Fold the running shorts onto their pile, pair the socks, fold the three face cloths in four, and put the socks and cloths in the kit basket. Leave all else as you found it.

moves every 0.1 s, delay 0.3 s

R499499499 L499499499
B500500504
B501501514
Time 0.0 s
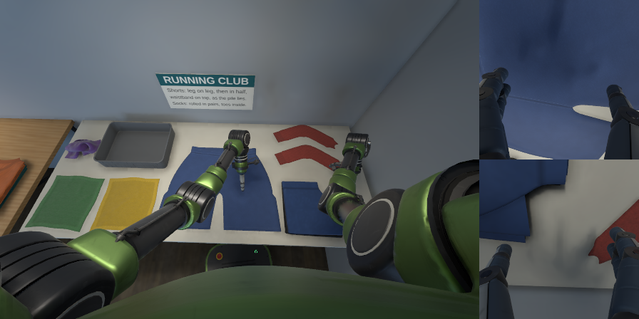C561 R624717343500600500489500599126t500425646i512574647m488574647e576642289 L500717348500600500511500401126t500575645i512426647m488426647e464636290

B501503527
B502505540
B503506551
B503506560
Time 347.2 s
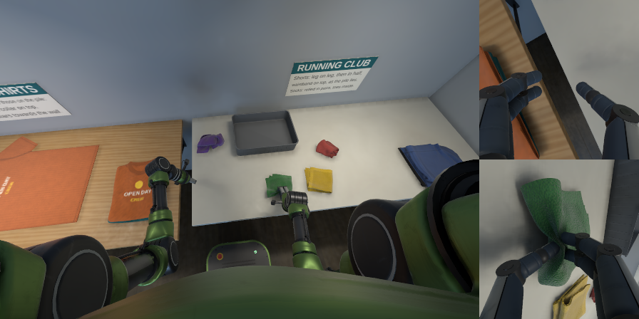C561 R555742334492570571492429570000t500493641i512510645m488508644e549652230 L429723348496593537590520461046t500532646i512469647m488469647e438653253

R501502499497500500500t500509496i500491496m500493497
R500501499497500500500t500498501i500500499m500502500
R500500499497500500500t500490503i500507501m500509502
Rt500488503i500507501m500509502
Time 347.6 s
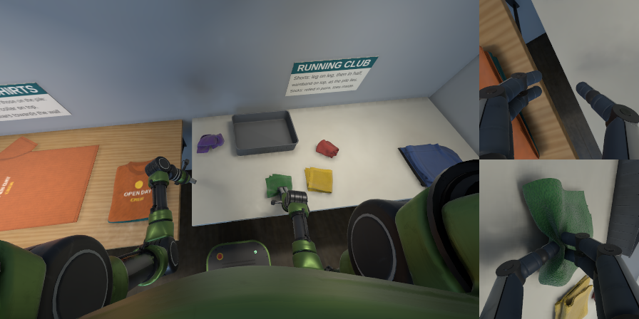C561 R555743334492572569492431572000t500493642i512510645m488508644e549652231 L429723348496593537590520461046t500532646i512469647m488469647e438653253

R500499499498500499500t500486503i500511502m500512502
R500498499t500492502i500506501m500506501
R500497500498500500500t500494500i500506500m500506500
R500497500498500500500t500497500i500504500
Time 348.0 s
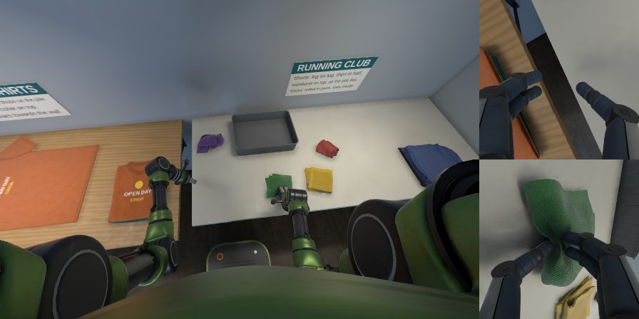C561 R555743334492575566492433574016t500483645i512516646m488516646e549652233 L429723348496593537590520461046t500532646i512469647m488469647e438653253

R500496500497500500500t500496500i500505500m500505500
R500494498496501499500t500497500i500504500m500504500
R501488494494502499500t500497500i500504500m500504500
R501481490493504499500t500497500i500503500m500503500
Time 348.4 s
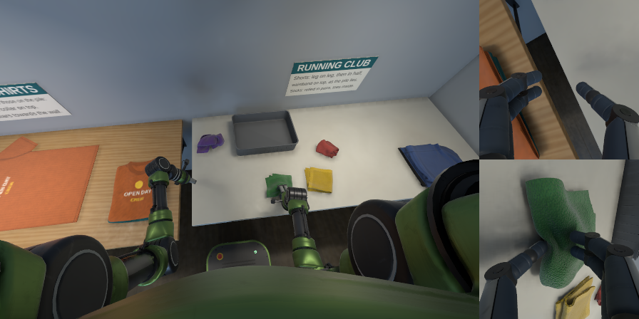C561 R555743334493576564491435576031t500475646i512523647m488523647e549652233 L429723348496593537590520461046t500532646i512469647m488469647e438653253

R501476488492505499500
R501474489492506501500t500498500i500502500m500502500
R501473493493507503500
R501473496494509506500t500498500i500502500m500502500
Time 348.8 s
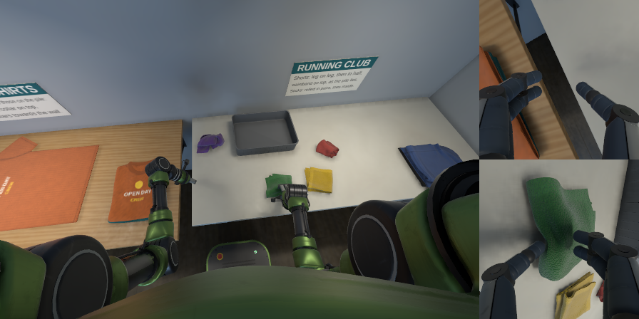C561 R555738331495581559493441581039t500472646i512527647m488527647e550652233 L429723348496593537590520461046t500532646i512469647m488469647e438653253

R500475499494510508500
R501477500495511508500m500502500
R501481500496511508500i500501500m500501500
R500484500497510507500
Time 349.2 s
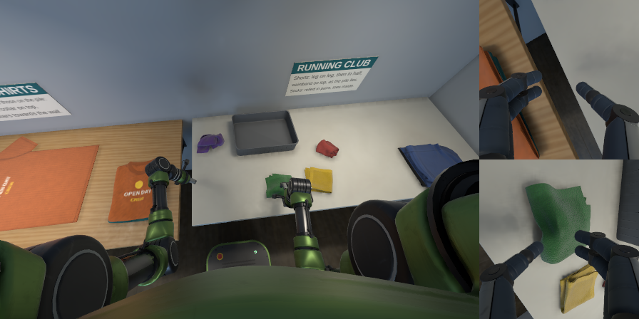C561 R555730329497585552502448585042t500470646i512529647m488529647e549652232 L429723348496593537590520461046t500532646i512469647m488469647e438653253

R500488500497508506500
R500491500498506504500
hold
hold
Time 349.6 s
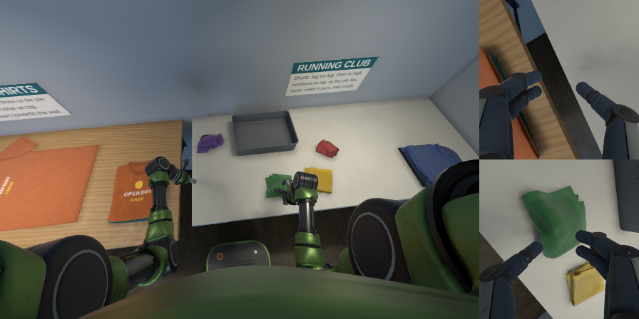C561 R555722329495588548520454587044t500469646i512530647m488530647e548652233 L429723348496593537590520461046t500532646i512469647m488469647e438653253

hold
R493493504500504503500 L501495500501498499500
R485486511500508505500 L501491501501495498500t500499500i500501500m500501500
R475476520500512507500 L502485503502492497500
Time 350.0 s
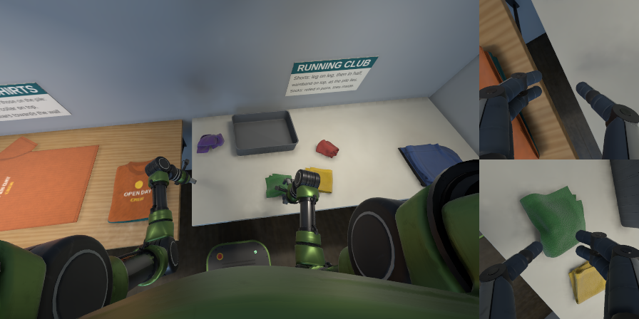C561 R555721329495588547524456586044t500469646i512530647m488530647e548652234 L429723348496593537590520461046t500532646i512469647m488469647e438653253

R468471526500515509500 L502481504502490496500
R463468530499517510500 L503479504502489495500
R461468530499517510500 L503478505502489495500
R460469531499517510500 L503478505503489495500
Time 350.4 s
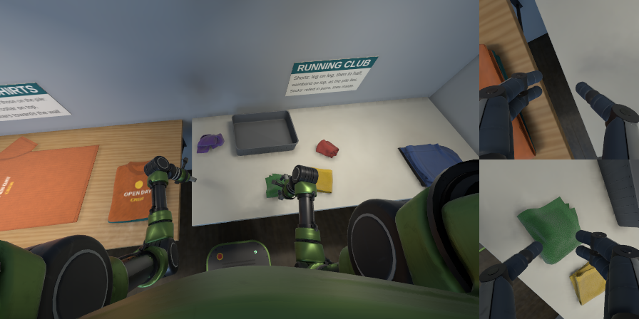C561 R551717333495588547533457584044t500469646i512530647m488530647e549653236 L429721349496593538592518465045t500531646i512470647m488470647e438653252

R459470531499517510500t500501500i500499500m500499500 L503478505502489495500t500499500i500501500m500501500
R459472532499517510500 L504479505502489495500
R458473532498516509500 L504479505502489496500
R458475532498516509500 L505479505501489496500
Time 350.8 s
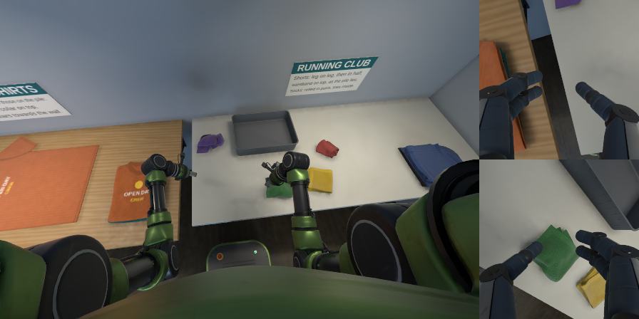C561 R536704346495588547558464573044t500469646i512530647m488530647e551654245 L430712351496592540597513481044t500531646i512470647m488470647e439653250

R457476533498516508500i500499500 L505479505501490495500t500499500i500501500m500501500
R457478533498516508500 L505480506501490495500
R456479534497515508500 L505480506501490496500
R456480534496515508500 L505480506501490496500
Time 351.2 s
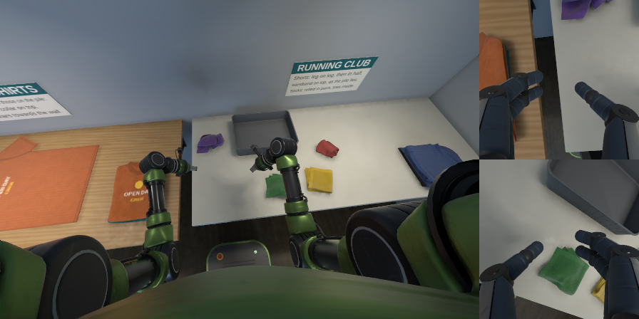C561 R521695358495588546575473560043t500470646i512529647m488529647e550654257 L432705354495591540600508494042t500530646i512471647m488471647e439654248

R456480534496515507500t500501500m500499500 L506480505501491496500
R456481534495515507500 L506481505501491496500
R456482534495515506500 L506481505501491496500
R456483535494514506500 L507481506501491496500
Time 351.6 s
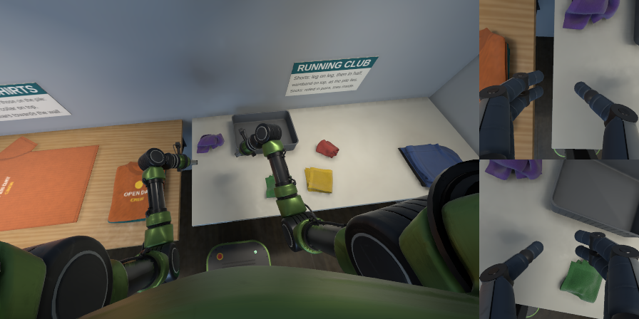C561 R505688370496590543587482545042t500470646i512529647m488529647e546652270 L433698356495591541600502507041t500530646i512471647m488471647e439654248

R456485534494514506500 L507482506500492496500
R459487532494513506500 L506483506500493496500
R463489528495511505500i500499500 L506486505500494497500i500501500m500501500
R471491522496509504500 L505489503501495498500
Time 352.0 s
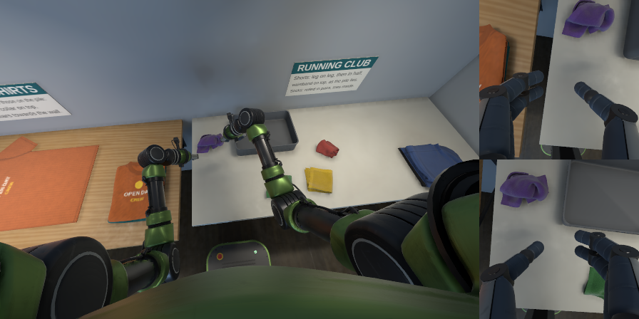C561 R489682383497593537595492529041t500471646i512529647m488529647e539646286 L436691358495591541598497518041t500530646i512471647m488471647e440654248

R478493516497506503500 L504491502501496498500
R488496509 L503494500
R495497503
R500498500500501500500
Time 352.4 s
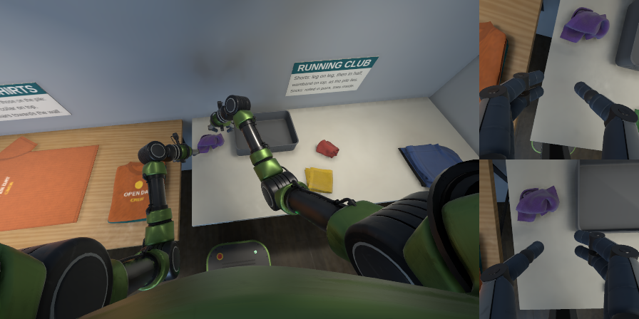C561 R477678393496595531599498516041t500471646i512528647m488528647e531638298 L438687360496591541597494525040t500530646i512472647m488472647e440653249

R501499499
hold
B501499500
B506499500
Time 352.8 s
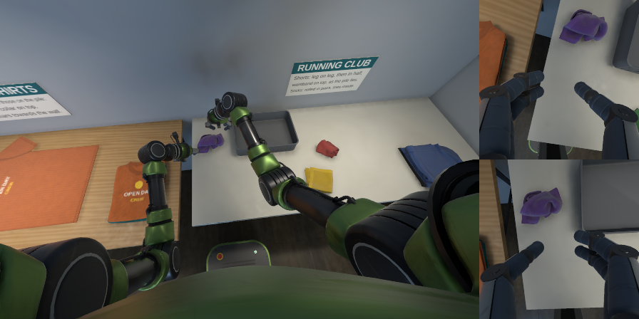C561 R474678395496595530599499514041t500471646i512528647m488528647e529636302 L438686360496591541596492526040t500530646i512472647m488472647e440653249

B517500500
B528500500
B538500499
B544500499
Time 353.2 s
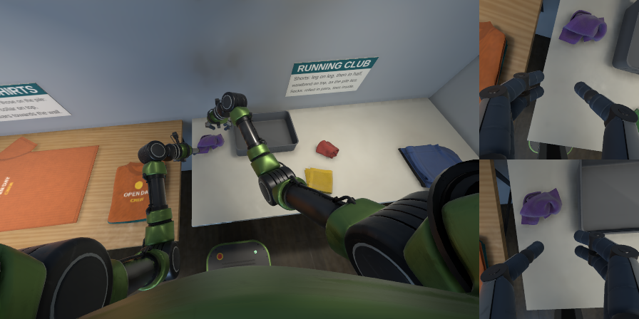C560 R474677395496595531599499514041t500471646i512528647m488528647e529636302 L438685361496591541596492526040t500530646i512472647m488472647e440653250

B546501499
B544501500
B539500500
B530500500
